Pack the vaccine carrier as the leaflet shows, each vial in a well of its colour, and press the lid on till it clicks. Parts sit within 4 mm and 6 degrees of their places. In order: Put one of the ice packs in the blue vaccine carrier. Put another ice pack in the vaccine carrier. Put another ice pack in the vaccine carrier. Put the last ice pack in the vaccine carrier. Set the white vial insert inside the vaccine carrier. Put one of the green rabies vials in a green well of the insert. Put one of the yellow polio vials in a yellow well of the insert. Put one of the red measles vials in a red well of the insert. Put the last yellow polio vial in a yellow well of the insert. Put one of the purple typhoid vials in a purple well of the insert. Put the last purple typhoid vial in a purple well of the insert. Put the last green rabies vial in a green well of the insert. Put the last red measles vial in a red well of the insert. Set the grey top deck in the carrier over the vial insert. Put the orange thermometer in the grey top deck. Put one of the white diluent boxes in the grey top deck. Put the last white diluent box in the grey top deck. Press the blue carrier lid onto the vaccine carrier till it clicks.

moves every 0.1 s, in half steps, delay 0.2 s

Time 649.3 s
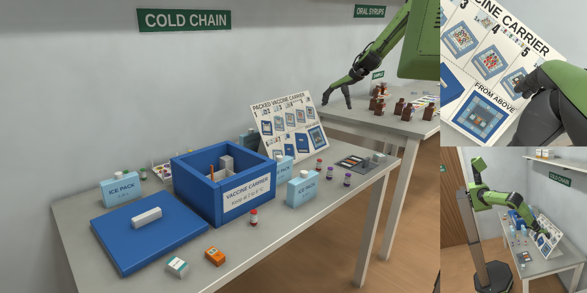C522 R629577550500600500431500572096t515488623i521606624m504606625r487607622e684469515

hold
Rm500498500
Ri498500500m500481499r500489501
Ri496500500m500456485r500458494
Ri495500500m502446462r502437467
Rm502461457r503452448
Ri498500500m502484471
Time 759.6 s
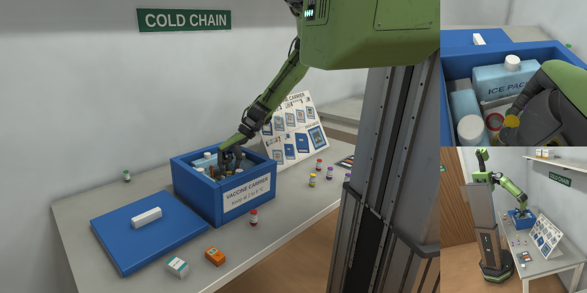C522 R505608453497594466401500510007t516531624i516561625m507544563r490542556e577510485

hold
R502504499500504500500
R502508499500506500500
R502514499502510499500
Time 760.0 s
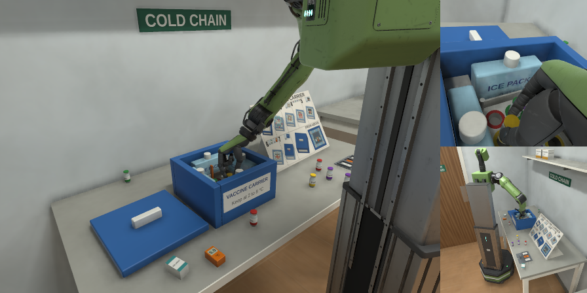C522 R505609453497594466401500511007t516531624i516561625m507544563r490542556e578511484

R500518500502510499500
R500520500500512500500
R500520500500510500500
R502514499500508500500
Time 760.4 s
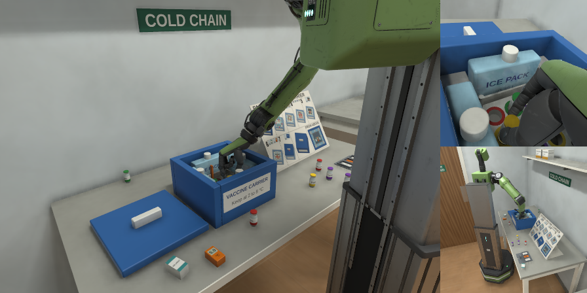C522 R505612453495594467402501518007t516531624i516561625m507544563r490542556e580515480

hold
hold
R498500501
Rt502509498i501492498
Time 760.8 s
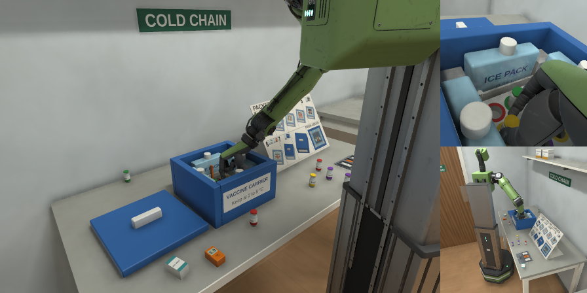C522 R505615453493594467403501522007t516531624i516561625m507544563r490542556e581517478

R500502500t500503499i500497499
Rt500499500i500501500
Rt500498500i500502500
Rt500497500i500503500
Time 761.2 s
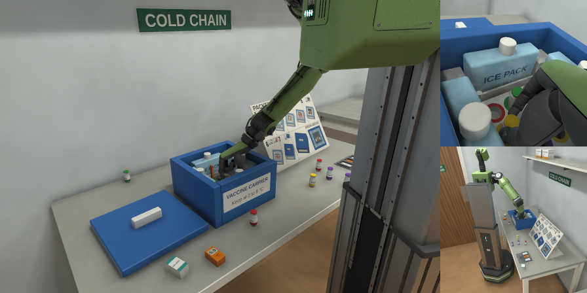C522 R505615453493594467403501522008t516530624i516562626m507544563r490542556e582518478

Rt500496500i500504500
R500498500i500504500m500501503r500499504
R499486498499498498500t499498500m500499507r500499505
R497472499500492496500m499498508r500499506
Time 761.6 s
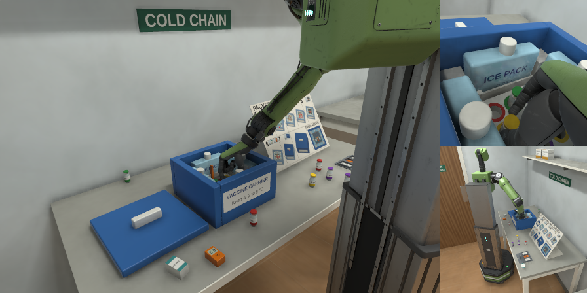C522 R505615453493594467403501522013t516527624i516565626m507544563r490542556e582518478

R491462500512482497500i499501500m499499507r500499506
R484460498523470496500t500497500i500504500m500500502
R476452491534462498500t500497500i500503500m500501502r500499503
R476442480539456498500i500502500
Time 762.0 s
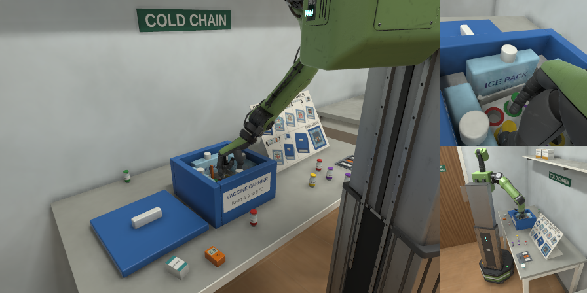C522 R504609453498596472401502514016t515525624i515569626m506543572r490541564e576511485

R483436462535460500500m500500502r500500501
R495436445526466499500m500500501
R519446430513474501500
R541460420503480503500
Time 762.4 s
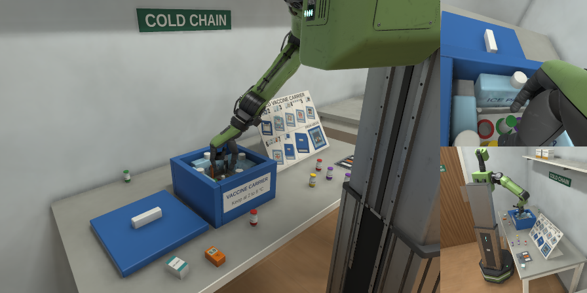C522 R500597449504600497401503486020t515522624i515572626m506543574r490540566e568504491

R559478417496482506500
R566490418495484509500
R562506428497490512500
R553522443501494513500
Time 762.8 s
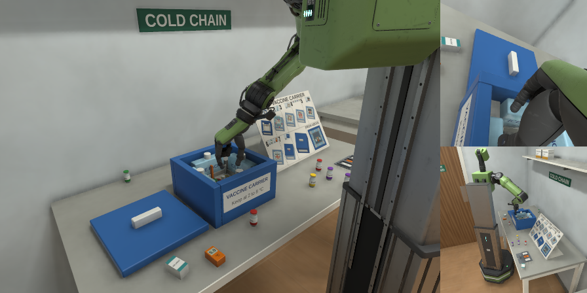C522 R509590433501600500404501471020t515522624i515572626m506543574r490540566e584510482

R542540461507496510500
R532548473512496508500
R523552479519490509500
R518554481526482508500
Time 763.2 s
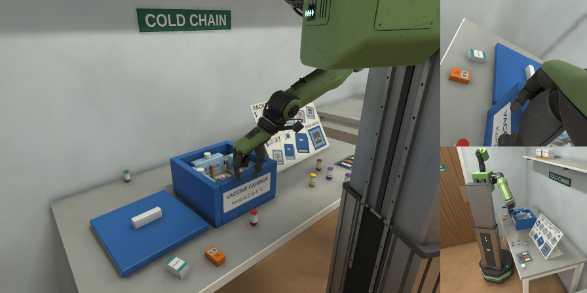C522 R518595423493600501406494467020t515522624i515572626m506543574r490540566e602517462

R513552485530474508500
R508546490529472507500
R506536493527474506500
R503526497520480504500
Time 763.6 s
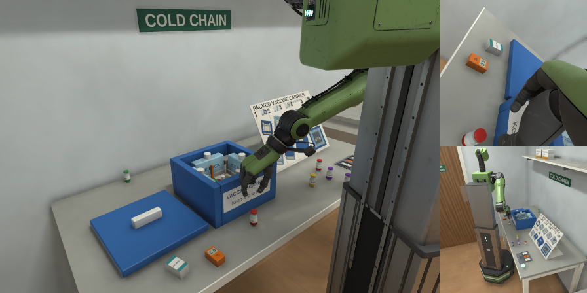C522 R521607418485597519412496453020t515522624i515572626m506543574r490540566e610525439

R502514499512490501500
hold
R501500502500500500500
R501498502
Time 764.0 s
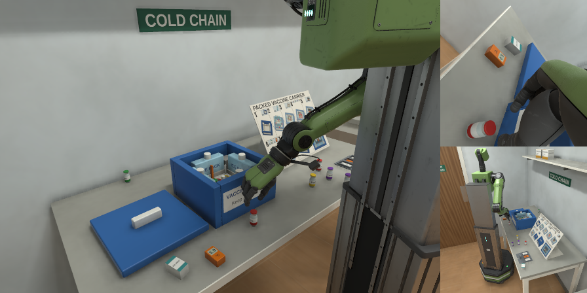C522 R522612418480594528418500443020t515522624i515572626m506543574r490540566e610526434

hold
hold
hold
R500512500
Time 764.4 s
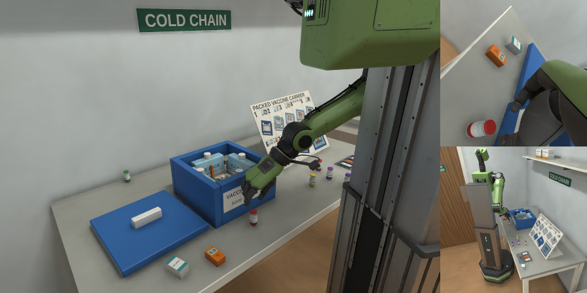C522 R522611418480594528418500443020t515522624i515572626m506543574r490540566e610526435

R500524500
R499536498
R499542498t500504500i500495500
R500538500500500500500t500505500i500494500
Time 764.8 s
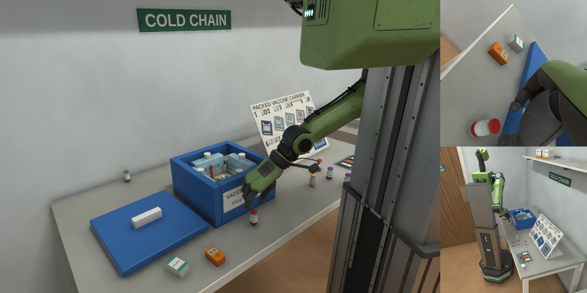C522 R522615418480594528418500443020t515522624i515572626m506543574r490540566e609527434

R500528500500500500500t500505500i500494500
Rt500504500i500494500
R500504500t500504500i500494500
R500500500t500504500i500493500
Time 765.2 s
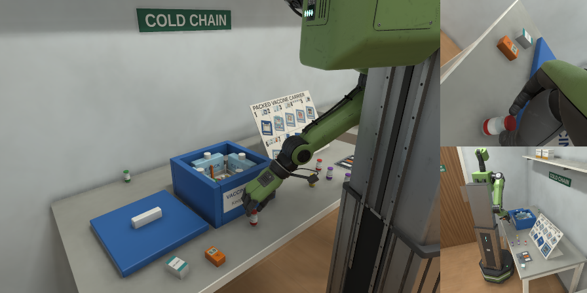C522 R522622418480594529418500443012t515527624i516565626m506543574r490540566e606531432

Rt500501500i500497499
Rt500505499i501494498m500500499r500500499
Rt501510497i502490496m500500497r500500497
Rt501513496i502489496
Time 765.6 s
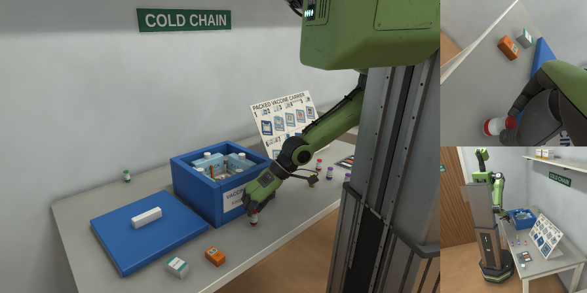C522 R522622418480594529418500443009t515529625i515561626m506544574r490540566e606531432

Rm500500497r500500497
R500498500i501488497m500500497r500500497
R500484500m500500497r500500497
R498466501m500500497r500500497
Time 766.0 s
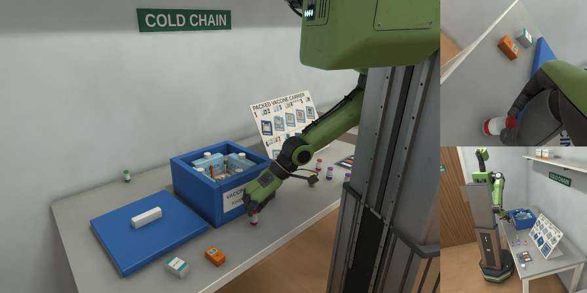C522 R522622418480594529418500443007t515530624i516561625m506544570r490540562e606531432

R493440503500498500500
R488418508500494500500i502488496m500500497r500501497
R482406508501494502500
R478404505499492503500m500500497
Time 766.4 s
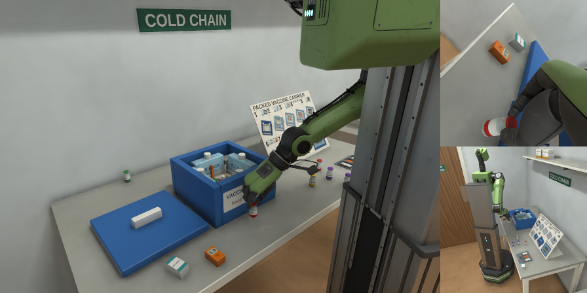C522 R521610419479594529419500442007t515530624i515560626m507544567r490541558e609526437

R472404502497492503500m500500497r500501499
R468408497496492506500
R460418494494490511500
R451432493493488514500m500501499r500501499
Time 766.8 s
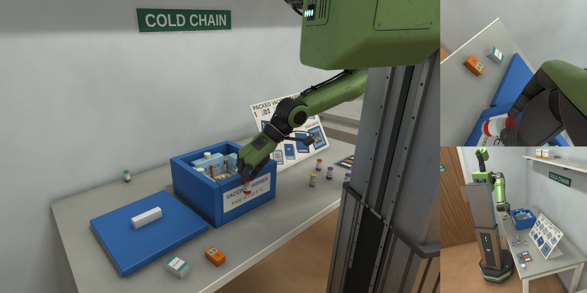C522 R515590420475593526422497437007t515530624i516560626m507544563r490542557e608521450

R441456505498492510500
R433478517504498505500
R435492525507510497500
R441496529505522491500
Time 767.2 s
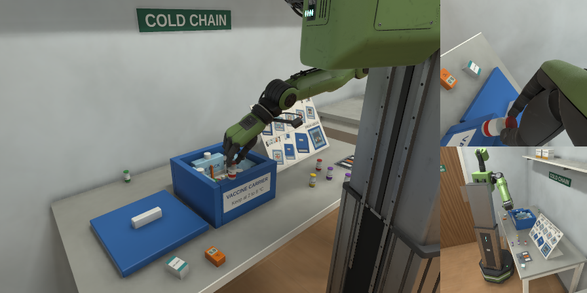C522 R505580420468592522426490433008t515530624i516560626m507545562r490543556e601520461

R445496529503532488500
R446494531501538488500
R435488536500544489500
R424486545501546493500
